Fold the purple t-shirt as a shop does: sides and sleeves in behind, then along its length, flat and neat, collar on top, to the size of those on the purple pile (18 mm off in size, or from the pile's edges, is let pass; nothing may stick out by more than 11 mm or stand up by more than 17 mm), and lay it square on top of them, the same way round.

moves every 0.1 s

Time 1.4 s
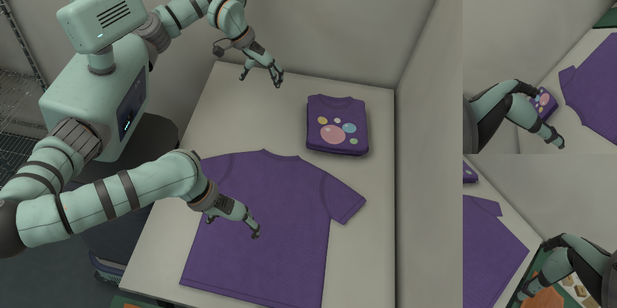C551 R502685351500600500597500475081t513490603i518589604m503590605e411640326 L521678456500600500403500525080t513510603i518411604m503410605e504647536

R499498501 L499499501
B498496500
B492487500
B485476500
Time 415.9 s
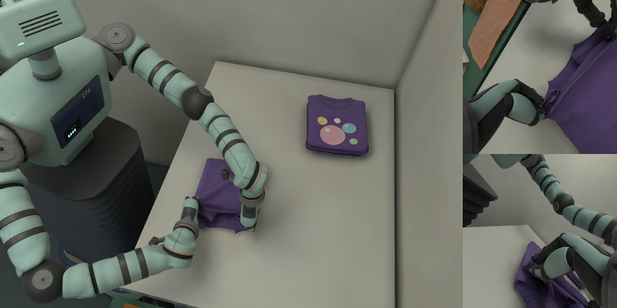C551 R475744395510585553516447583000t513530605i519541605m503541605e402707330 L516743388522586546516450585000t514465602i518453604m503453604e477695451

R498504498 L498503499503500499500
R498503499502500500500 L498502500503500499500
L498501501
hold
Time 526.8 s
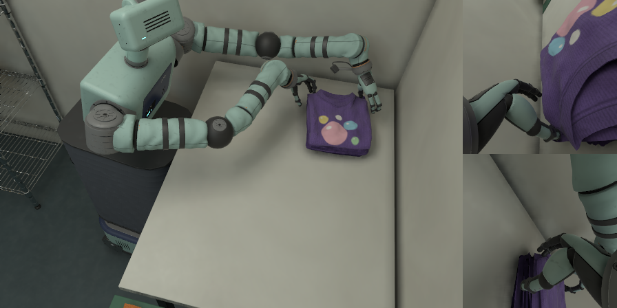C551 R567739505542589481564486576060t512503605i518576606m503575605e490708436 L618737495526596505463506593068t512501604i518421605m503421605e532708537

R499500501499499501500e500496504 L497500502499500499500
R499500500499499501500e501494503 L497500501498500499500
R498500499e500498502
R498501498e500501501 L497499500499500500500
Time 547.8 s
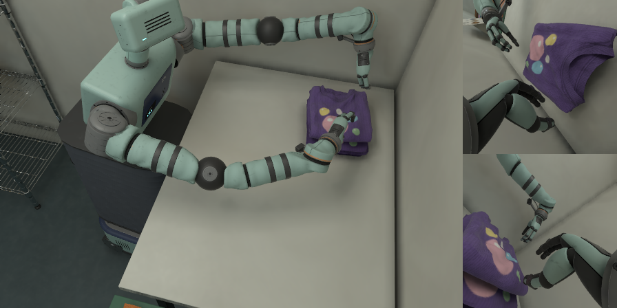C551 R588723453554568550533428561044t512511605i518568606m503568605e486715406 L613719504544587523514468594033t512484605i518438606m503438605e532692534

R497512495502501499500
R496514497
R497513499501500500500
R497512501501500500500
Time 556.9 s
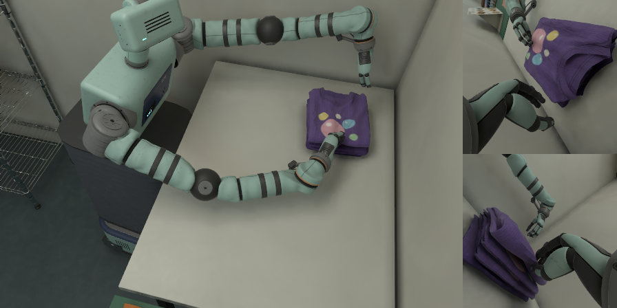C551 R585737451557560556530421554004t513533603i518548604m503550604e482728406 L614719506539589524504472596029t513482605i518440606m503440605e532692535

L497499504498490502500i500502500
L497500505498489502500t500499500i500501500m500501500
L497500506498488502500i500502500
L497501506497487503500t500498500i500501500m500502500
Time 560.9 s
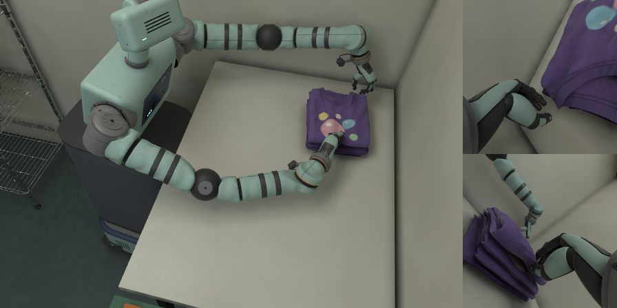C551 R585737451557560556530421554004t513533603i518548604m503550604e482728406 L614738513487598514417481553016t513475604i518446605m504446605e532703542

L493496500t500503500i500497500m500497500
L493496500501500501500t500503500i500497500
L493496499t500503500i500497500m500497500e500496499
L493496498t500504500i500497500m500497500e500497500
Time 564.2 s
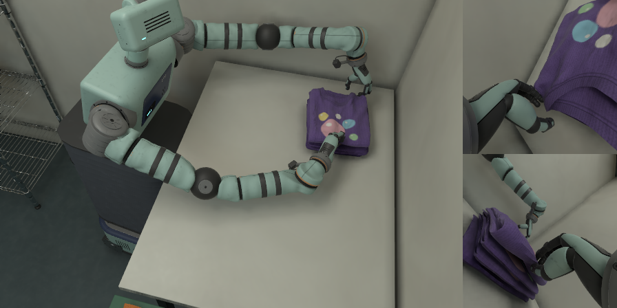C551 R585737451558559557530420553004t513532603i518549604m503550604e482728407 L609737510484597517418477552033t512483604i518437605m503437605e532704544

R497497499501500499500t500493501i500505501 L499498503
R498497499502500499500t500490501i500508500m500507501 L499498503
Rt500495500i500503500m500502500 L499497503m500499500
R497496500502500499500t500493500i500506500m500506500 L499497504
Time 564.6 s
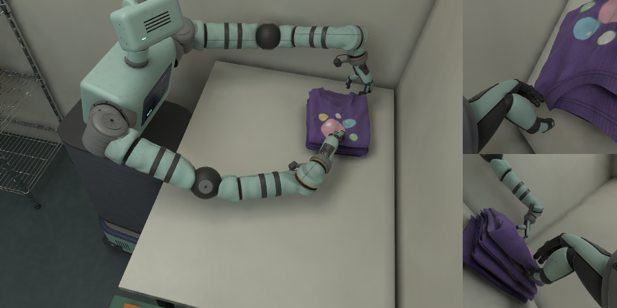C551 R586737451558557558529419551019t513523604i518555605m503556605e482728407 L610737511484597517418477552034t512484604i518437605m503437605e532704544

R497496499t500497500i500502500m500502500 L499497504i500499500
R497496499t500494500i500506500m500506500 L499497504t501501500
R498496499t500497500i500503500m500502500 L499496504
R498496498499501500500t500495500i500505500m500505500 L499496504
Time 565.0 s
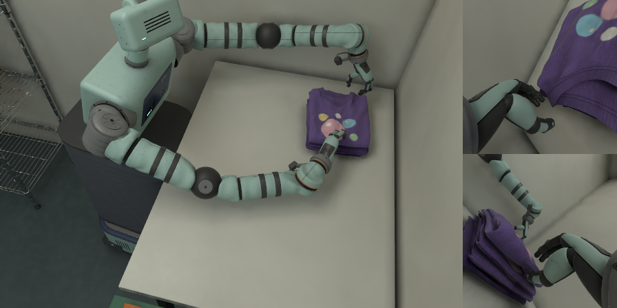C551 R586736451559556559528418550029t512518604i518560605m503561605e483728407 L611736513484597517418477552035t513485604i518437605m503436605e532703544

R497495497498501501500t500497500i500502500m500502500 L498496503501500500500t500502500i500499500m500499500
R497495495498500501500t500495500i500505500m500505500 L498494503
R497494494498500501500t500497500i500502500m500502500 L498492503501501499500t500502500i500498500m500498500
R497494495t500495500i500505500m500504500 L497490503501501499500
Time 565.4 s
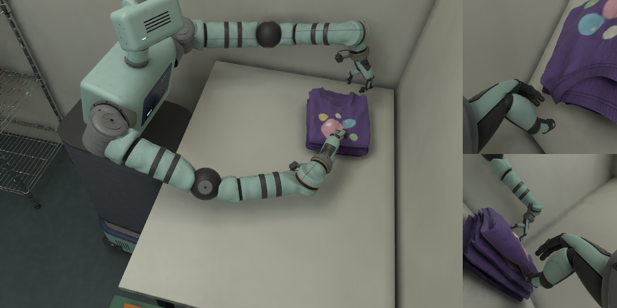C551 R586735449558558557530420552038t512514604i518565605m503565605e482727405 L611734514484597518418477553038t513486604i518435605m503435605e532702544

R497494496t500498500i500502500m500502500 L497488503501500499500t500502500i500498500m500498500
R497494495t500496500i500504500m500504500 L498487503501500499500
R496493494t500498500i500502500 L497486502502500499500i500498500
R496493494t501496500i500504500m500504500 L497486501i500499500m500499500
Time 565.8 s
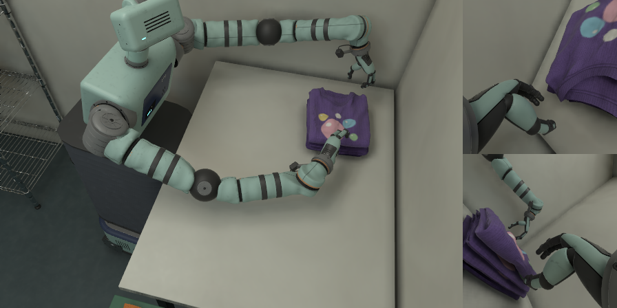C551 R586733447558559556530420552045t512510604i518568605m503568605e482726404 L611730516486597520418477552041t513488604i518434605m503434605e532699544

R496493495t501498500i500502500m500502500 L497487502t500501500i500499500m500499500
R496493494t500497500i500503500m500503500 L497488502m500499500
R497493494 L497489501501500499500t500502500i500499500m500499500
R497493494t500497500i500503500m500503500 L497489500
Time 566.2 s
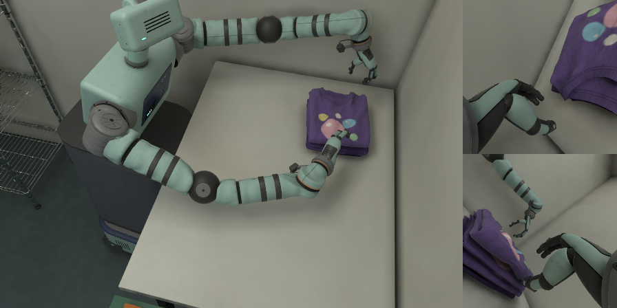C551 R585731444558559556530420552051t513508604i518571605m503572605e482725402 L611725517486597521418477552043t513489604i518433605m503432605e532696543

R496494495 L497491501
R496496497m500501500 L496494500
R497497499 L496497500
hold
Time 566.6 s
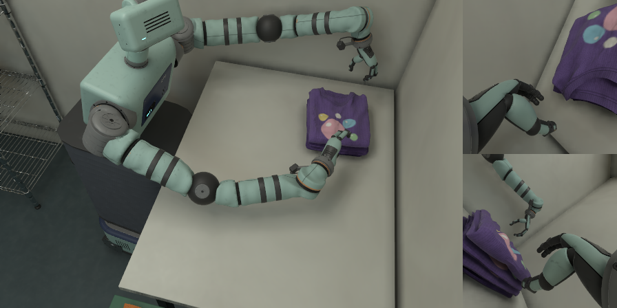C551 R585730443558559556530420552055t513506604i518573605m503573605e481725401 L611723517486597521418477552045t512490604i518432605m503432605e532695543

hold
hold
hold
R497499501499500500500t500501500i500499500m500499500
Rt500502500m501500500
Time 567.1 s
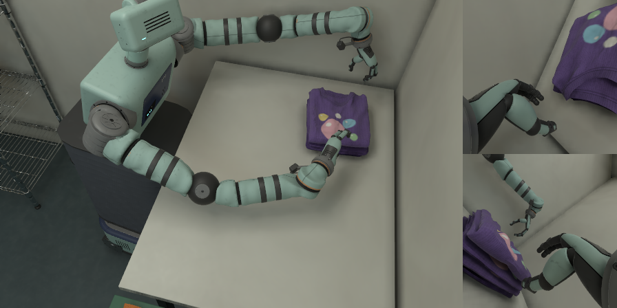C551 R585730443558559556530421553054t513506604i518573605m503573605e481725401 L611723517486597521418477552045t512490604i518432605m503432605e532695543

R498500502t500501500i500498500m500498500
R498500502t500501500
R497500503
R497501503t500501500
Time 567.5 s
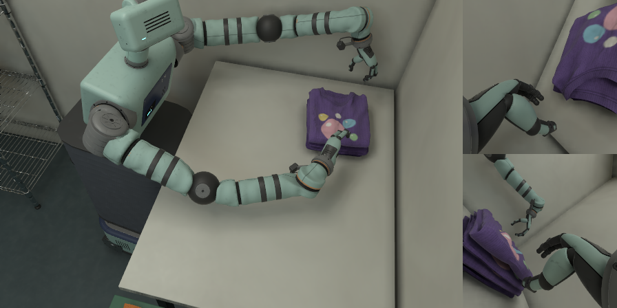C551 R585731444558559556530421553052t513507604i518571605m503571605e481725401 L611723517486597521418477552045t512490604i518432605m503432605e532695543

R497501503499499501500i500499500m500499500
R497501504t500502500i500498500m500498500
R497501504t500505500i500497500
R498502504t500502500m500498500
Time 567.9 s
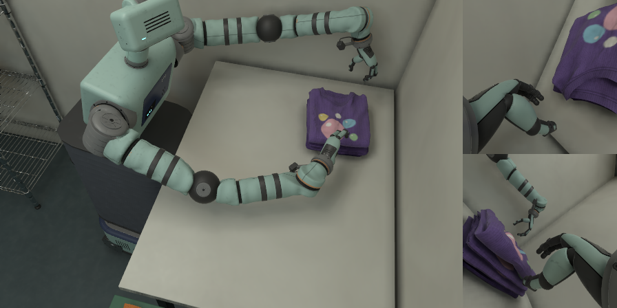C551 R585733446557560556530421554047t513510604i518569605m503570605e482725402 L611723517486597521418477552045t512490604i518432605m503432605e532695543

R498502504t500504500i500498500
R497502504499500500500t500500501i500499500m501500500
R497502504m500499500
R497501504t500501500i500499500m500498500
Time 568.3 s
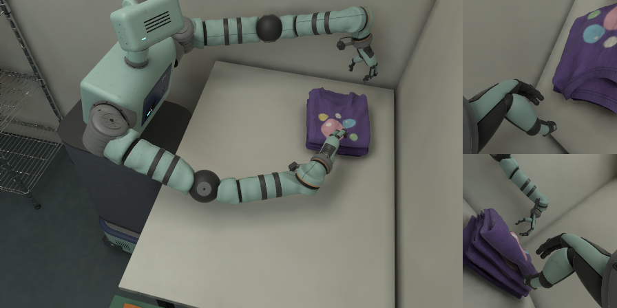C551 R585735448557561555530422555045t513510605i518568605m504569605e482726403 L611723517486597521418477552045t512490604i518432605m503432605e532695543

R497501504499500500500t500505500i500497500m500499500
R497501505t500501500i500498500m500498500
R497501505500500500500t500501500
R497501504501500500500t500505499i500496500m500497500
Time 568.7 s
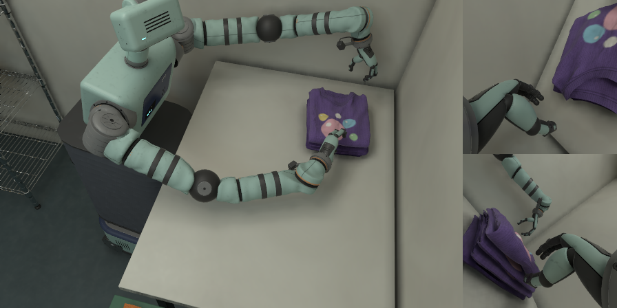C551 R585736450557561555530422555041t513513605i518566605m504567605e482727404 L611723517486597521418477552045t512490604i518432605m503432605e532695543

R497501504t500504500m500496500
R497501503501500499500t500503500i500498500m500499500
R498500503501500499500t500506499i500496499m500497499
R498500503t500503500i500495500m500495500
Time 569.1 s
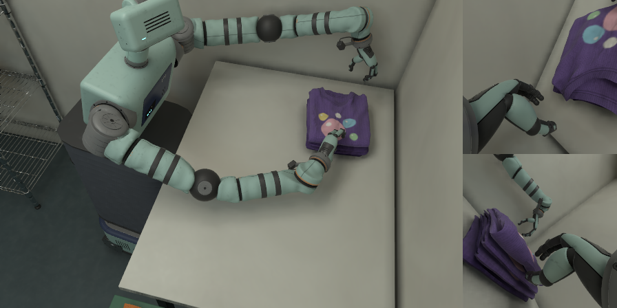C551 R585737451557560556530421554031t513519604i518561605m504563605e482728405 L611723517486597521418477552045t512490604i518432605m503432605e532695543

R497500503501500500500t500504500
R497500503i500496500m500496500
R497499503t499503500i500496500m500495500
R497499503t499504500i500496500m500495500
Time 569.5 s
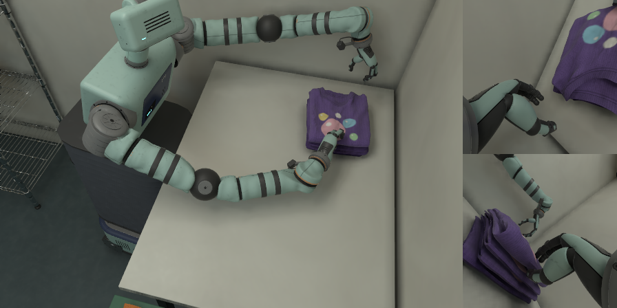C551 R585738453557560556530421553023t513521604i518557605m504558605e482728406 L611723517486597521418477552045t512490604i518432605m503432605e532695543

R497499503499500500500i500496500m500496500
R497498502t500504500i500497500m500496500
Rm500499500
R497498500t501506498i500496499m500498499
Rt501506498i500496499m500498499
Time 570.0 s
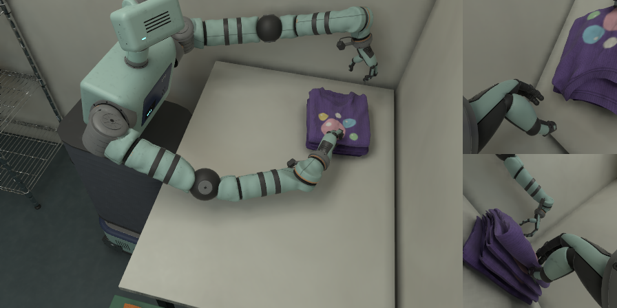C551 R584738454557560556530421554013t513527604i518552605m504553605e482729406 L611723517486597521418477552045t512490604i518432605m503432605e532695543

hold
hold
Rm500499500
hold
Ri500498500
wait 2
Rm500499500
Rt500502500
R497498499
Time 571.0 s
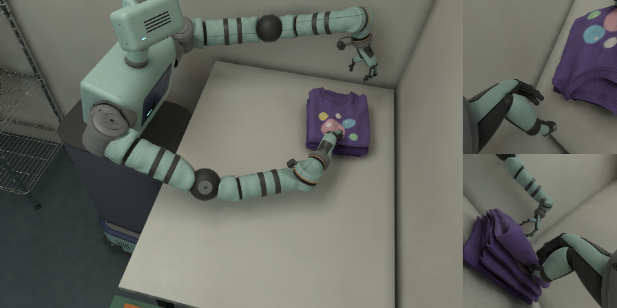C551 R584738454557560556530421554006t513531603i518549605m504550604e482729406 L611723517486597521418477552045t512490604i518432605m503432605e532695543

R497498498
R497498497t500502500i499498499m500499500
R497498497
R497498496i500497499
